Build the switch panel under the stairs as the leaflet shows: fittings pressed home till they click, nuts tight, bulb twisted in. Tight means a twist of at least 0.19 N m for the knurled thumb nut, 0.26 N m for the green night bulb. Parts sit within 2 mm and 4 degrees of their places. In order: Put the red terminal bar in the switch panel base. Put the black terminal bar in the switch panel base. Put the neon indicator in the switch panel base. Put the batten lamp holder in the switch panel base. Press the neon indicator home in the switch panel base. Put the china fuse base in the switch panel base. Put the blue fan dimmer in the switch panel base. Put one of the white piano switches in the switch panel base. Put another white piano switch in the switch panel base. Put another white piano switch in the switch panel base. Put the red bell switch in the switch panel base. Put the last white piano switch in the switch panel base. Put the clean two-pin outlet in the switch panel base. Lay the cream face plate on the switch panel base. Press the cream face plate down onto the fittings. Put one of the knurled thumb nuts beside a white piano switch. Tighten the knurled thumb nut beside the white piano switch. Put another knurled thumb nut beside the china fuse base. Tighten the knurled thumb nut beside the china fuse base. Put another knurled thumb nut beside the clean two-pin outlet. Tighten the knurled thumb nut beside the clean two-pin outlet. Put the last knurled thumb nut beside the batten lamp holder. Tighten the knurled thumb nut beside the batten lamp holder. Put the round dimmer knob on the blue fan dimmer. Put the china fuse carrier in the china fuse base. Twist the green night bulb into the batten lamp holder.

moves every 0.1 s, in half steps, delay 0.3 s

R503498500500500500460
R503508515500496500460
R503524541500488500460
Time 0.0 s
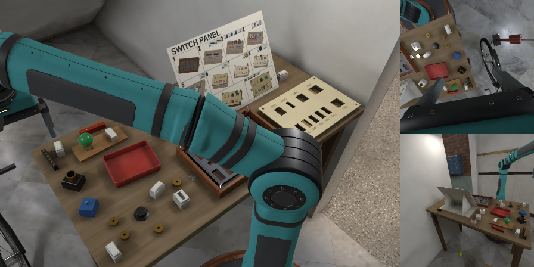C547 R411636369500600500416500445110

R504546575500476500460
R503562602500464500462
R503574621502452501500
R504578626502444501500
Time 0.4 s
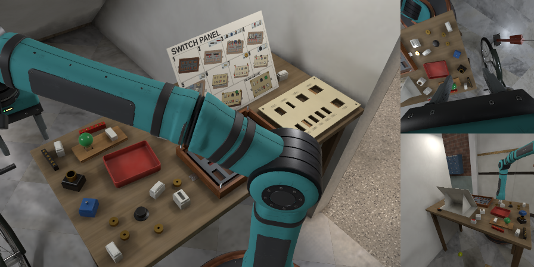C547 R412640375501600500420500440047

R504580629502438501500
R504580629502434501500
R503582631502430501500
R503580631502426501500
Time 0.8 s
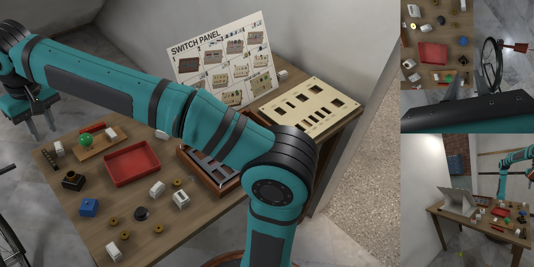C547 R412654397500600500443500418031

R503580631502426501500
R502582629502426501500
R503584628502428501500
R504588623503430500500
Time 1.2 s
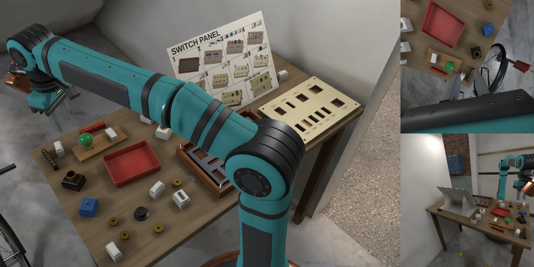C547 R412669420500600499483499401031

R503594618503436500500
R503600612502442501500
R502602597500450500500
R503600577500460500500
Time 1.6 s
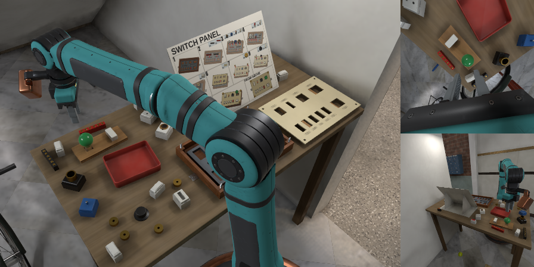C547 R412685442500600500526500403031

R504588549502472501500
R503574528502484501500
R501548511
hold
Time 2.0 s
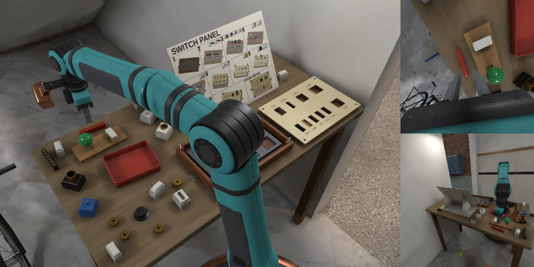C547 R412703456500600499550499414031

R503506500
hold
hold
hold
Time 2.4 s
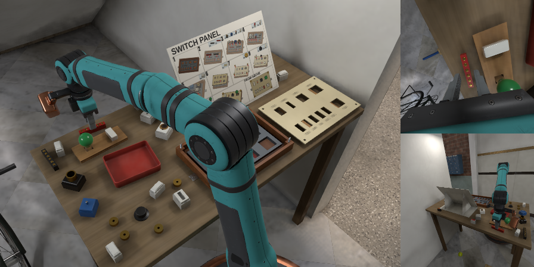C547 R412709458500600500553500415031

hold
hold
R503496500
R503494500
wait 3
R502516497
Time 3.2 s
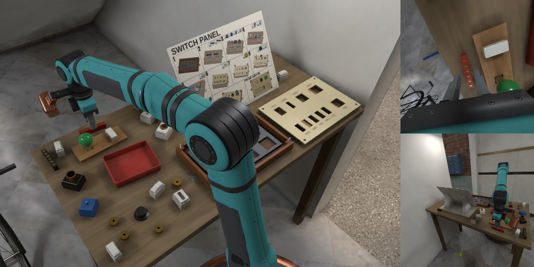C547 R412709458500600500553500415031

R502532497500502500500
R501530498
R501516498500500500476
R501502498500500500500
hold
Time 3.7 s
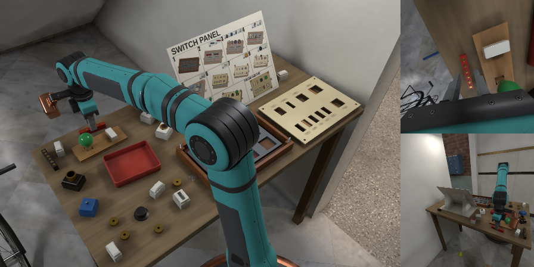C547 R412711458500600500553500415031

hold
R503492500
R503468500
R507438498
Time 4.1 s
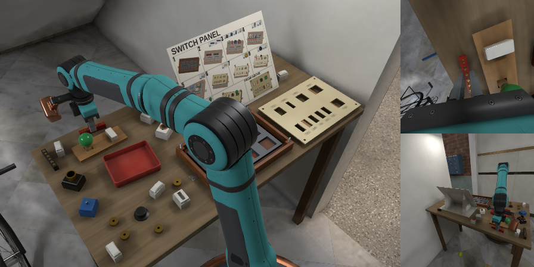C547 R412714458500600500552500415013

R534416489
R570412479500498500500
R610432468500496500500
R636456461500496500500
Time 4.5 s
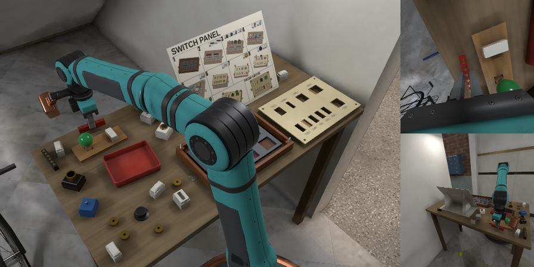C547 R413706457500600500552500415013

R650482456500496500500
R653492456500494500500
R654498454500494497500
R654498454500494497500
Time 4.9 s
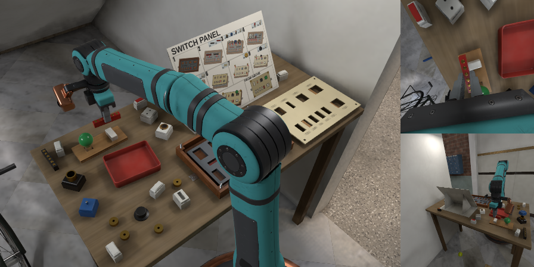C547 R431697452499600500554500416013

R656500456500494497500
R654498454500494500500
R654498454500494500500
R654498454500494497500
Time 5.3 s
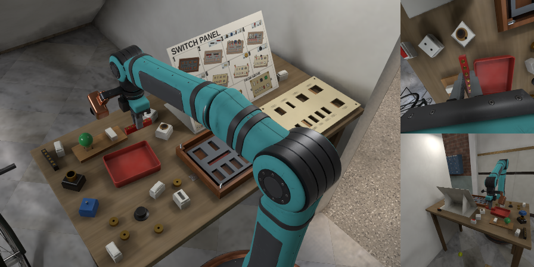C547 R461697443499600500557500418013

R654500454500494497500
R654500454
R654500454500496497500
R647504457500496497500
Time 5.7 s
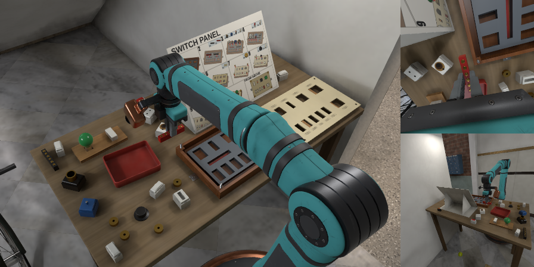C547 R488697435499600500561500420013

R621522464
R588542473
R550554486
R523554493
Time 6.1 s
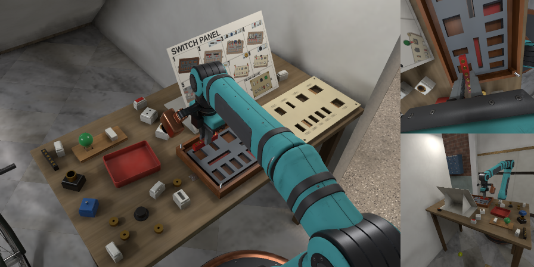C547 R513698428499600500562501422013

R508536499
hold
R501504498
hold
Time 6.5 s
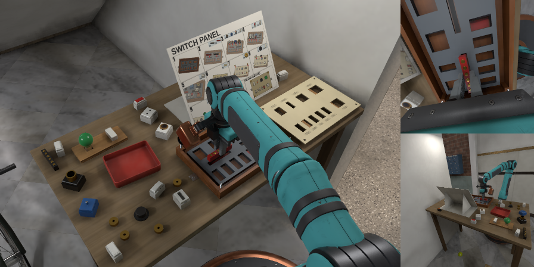C547 R519706426500600499562500422013

hold
hold
hold
hold
R501498496502500501500
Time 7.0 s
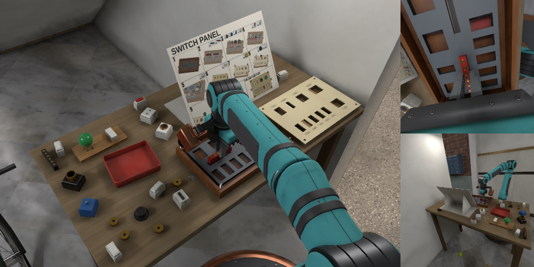C547 R519708426500600499562500422013

R501500496
R501504496
R501508498
R501512498
R501512498
R501512498
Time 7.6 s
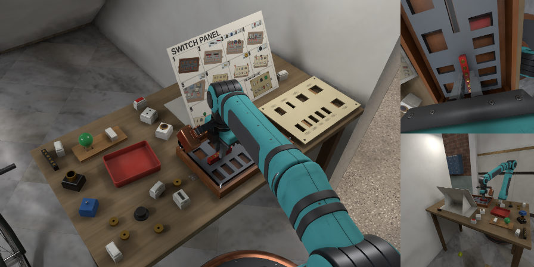C547 R519709426500600500562500422013

R501510498
R501510498
R501508498
hold
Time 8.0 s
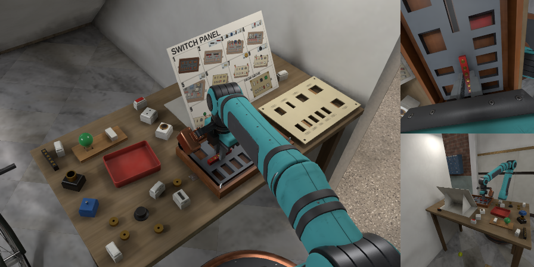C547 R519711426500600500562500422013

hold
R501498498
hold
hold
hold
R501498498500500500514
R501498498500500500513
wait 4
R501496498
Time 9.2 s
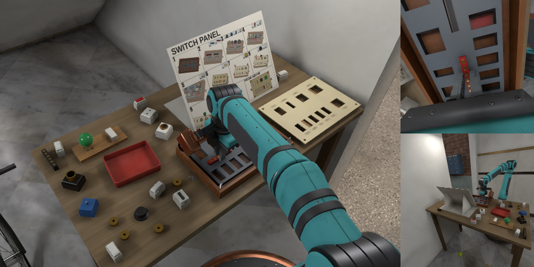C547 R519712426500600500562500422013

R495476496500502500500
R482452493500506500500
R446442485500516500500
R405448475500524500500
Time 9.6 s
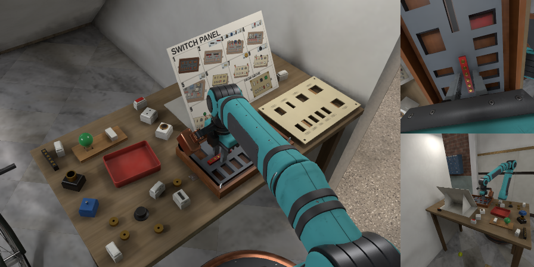C547 R519712426500600500562500422026

R371468469500534500500
R355482463500540500500
R349494464499546502500
R347496464500550503500
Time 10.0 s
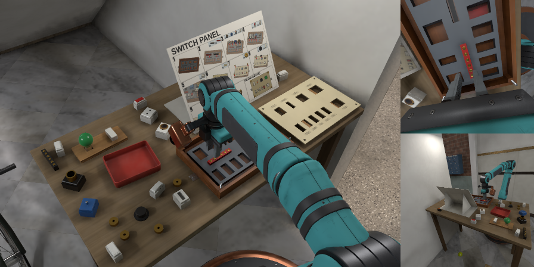C547 R508703423500600500554500416026

R346500469500554503500
R345498473500558503500
R344500480500560503500
R343498485499560504500
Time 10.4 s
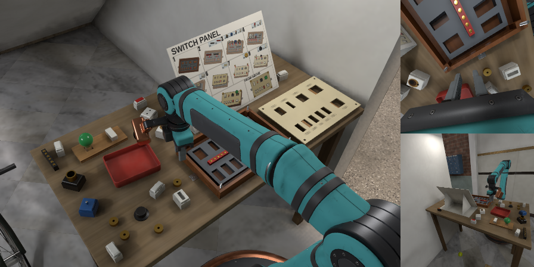C547 R482702418501600500528500404026

R344500490500560503500
R344500496499560502500
R344500503499560502500
R343500510499558502500
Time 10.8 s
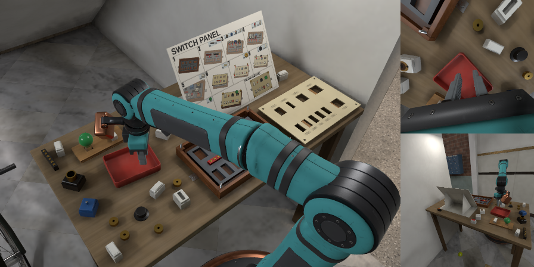C547 R455702414501600500493501400026

R345498517500556503500
R348498524500554503500
R349500528500550503500
R350502531499544502500
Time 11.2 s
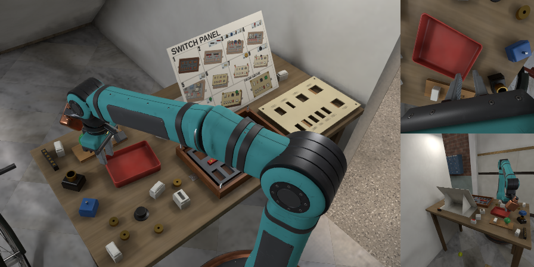C547 R428702415501600500458500409026

R362510528499536502500
R380520525499528502500
R415530517502520501500
R446538510
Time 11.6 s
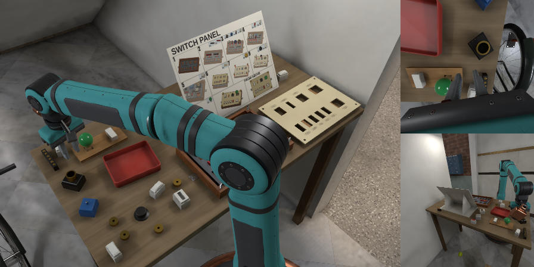C547 R401702420501600500433500426026

R476532504
hold
hold
hold
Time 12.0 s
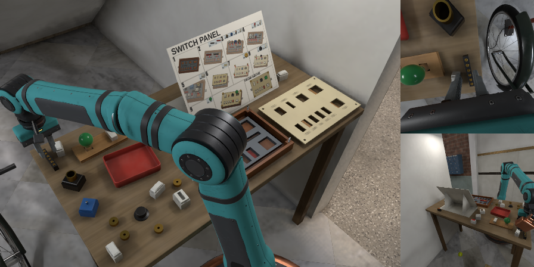C547 R386708423501600500425501434026

R502498501
hold
hold
hold
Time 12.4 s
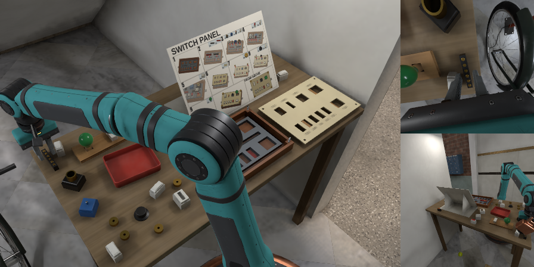C547 R385709423500600500425500434026

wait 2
R504512501
R504526501
R504526501
R503514500499502502481
hold
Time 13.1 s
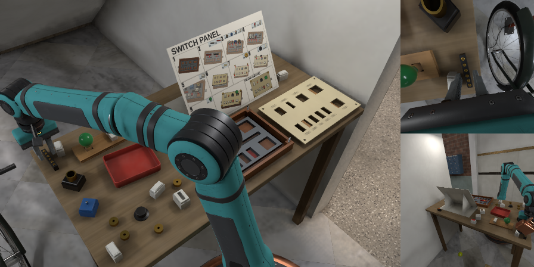C547 R385711424500600500425500434026

hold
R503496500500500500500
R503492500
R503468500500498500500
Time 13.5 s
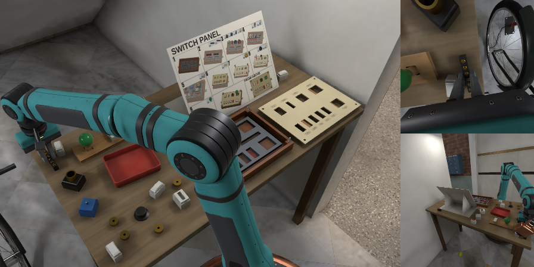C547 R386714424500600500425500434013

R507440501500496500500
R533410503500490500500
R563398507500484500500
R601406514500476500500
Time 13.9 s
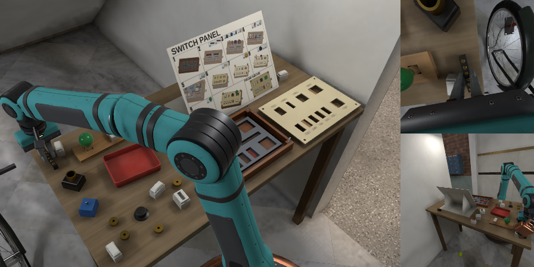C547 R386709424500600500425500433013

R627426517500470500500
R645452521500466500500
R650466520500464500500
R653478523501462498500
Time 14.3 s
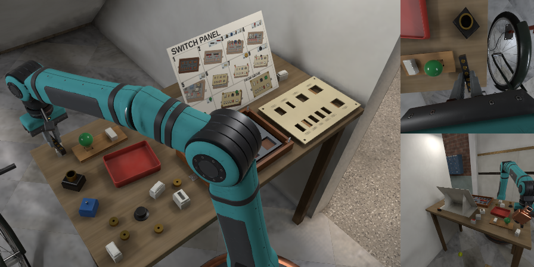C547 R400694426500600500435500424013

R655486521501460498500
R656492522501456498500
R656496522501454498500
R656498522501454498500
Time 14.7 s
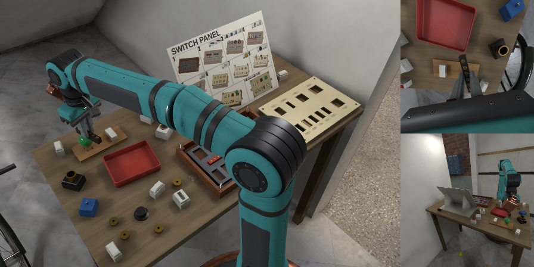C547 R427690430500600500454499411013

R656498522501454498500
R656498522501452498500
R656498522501452498500
R656498522501452498500
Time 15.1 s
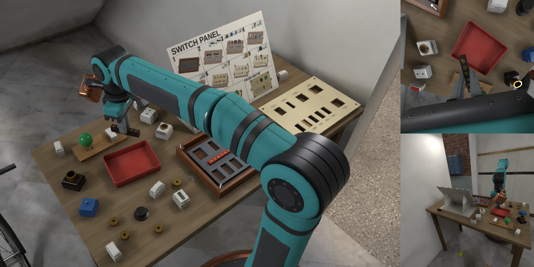C547 R454689434499600500480500402013

R655498521501452498500
R655498521500452497500
R655500521500454497500
R656502522500456497500
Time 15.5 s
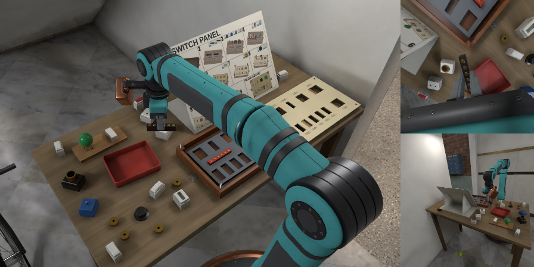C547 R481689438499600500510500400013

R656502522501458498500
R656506522501460498500
R655514521502464497500
R652526522501466496500
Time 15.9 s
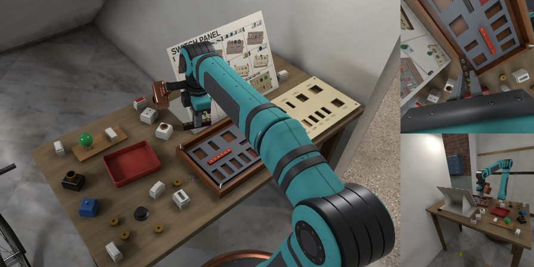C547 R508689442499600500536500407013

R643540520501470496500
R619556518500476497500
R590568513500482497500
R555568508500488497500
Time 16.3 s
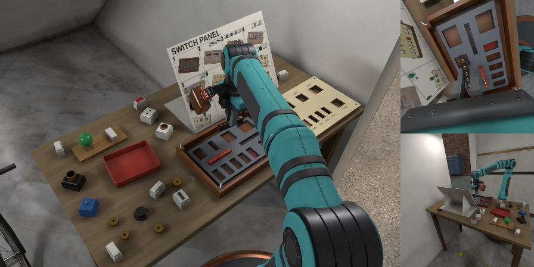C547 R534694445499600500556501417013

R527558504
R509536502
hold
R501504498
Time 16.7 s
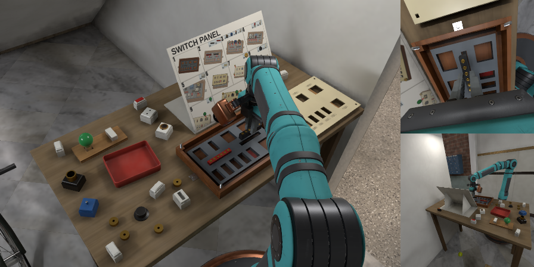C547 R546704447499600500562500422013

hold
hold
hold
hold
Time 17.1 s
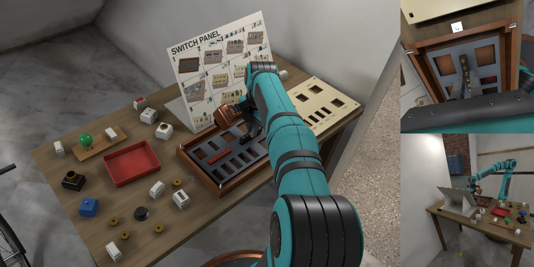C547 R546708447500600500563500422013

R500498497
R498498496
hold
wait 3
R500500497
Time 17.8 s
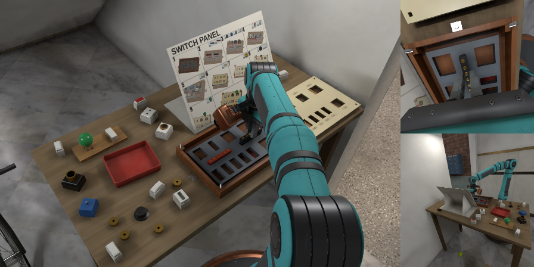C547 R546708447500600500563500422013

R500504497
R500508497
R500510497
R500510497
R501512498
R501512498
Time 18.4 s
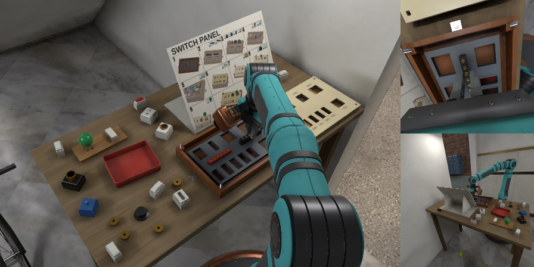C547 R546709447500600500563500422013

R501512498
R500508497
hold
hold
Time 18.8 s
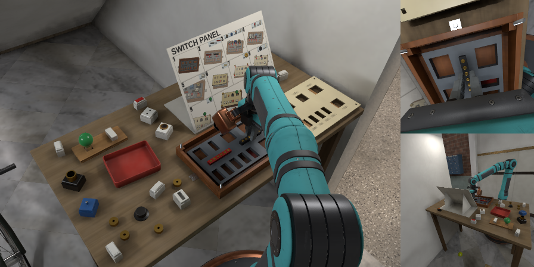C547 R546712447500600500563500422013

R501498498
hold
hold
hold
R500498497500500500521
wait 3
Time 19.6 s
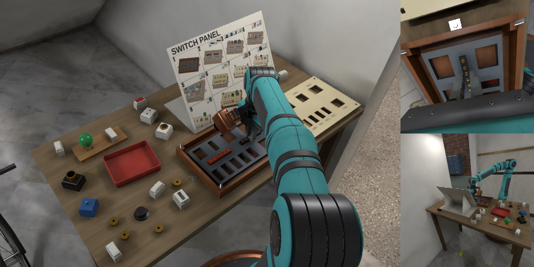C547 R546712447500600500563500422014

R501494498
R501470498
R500442497
R498412499
R498396499
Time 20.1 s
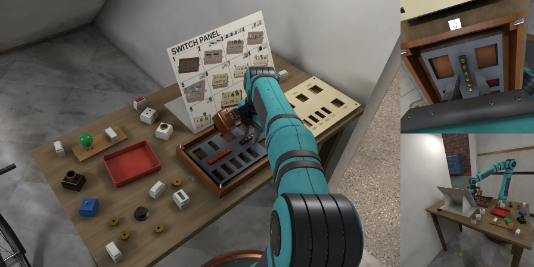C547 R546711447500600500563500422034

R501398498
R501412498
R500444497
R500472497
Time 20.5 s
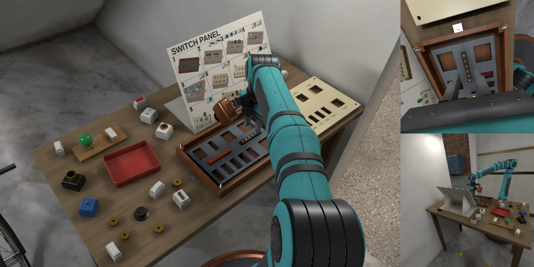C547 R546696447500600500563500422034

hold
hold
hold
B499498501
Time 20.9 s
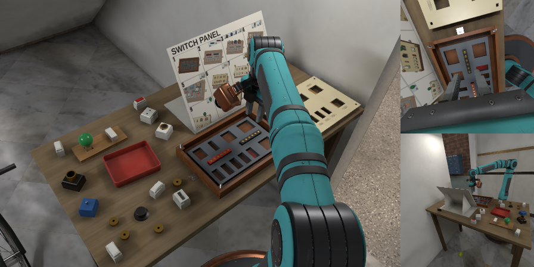C547 R546687447500600500563500422034

B498494504
B496487508
B493480512
B491473516
B489467521
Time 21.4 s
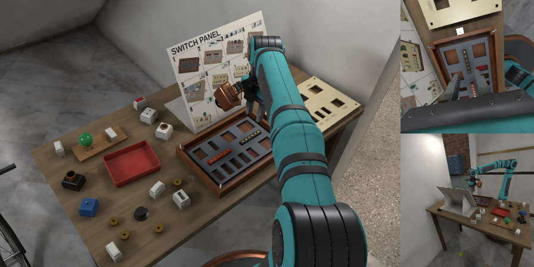C547 R546687447500600500563500423034

B488460525
B486454528
B484449531
B482445534
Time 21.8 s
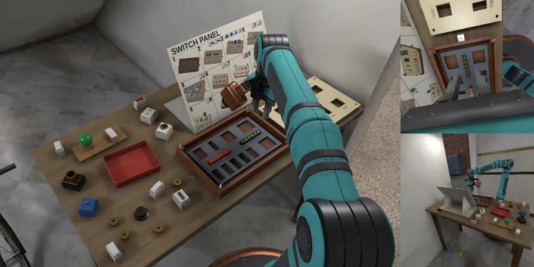C547 R552687450500600500567500426034

B481441536
B481437538
B480433540
B479431542
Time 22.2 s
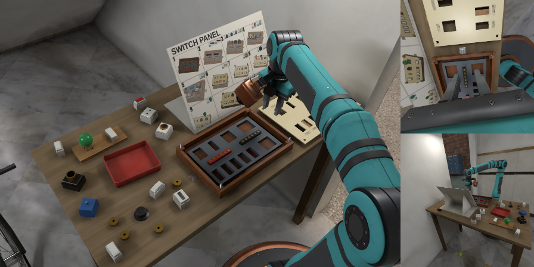C547 R563687456500600500574500433034

B479430543
B479430543
B479430543
B479430543
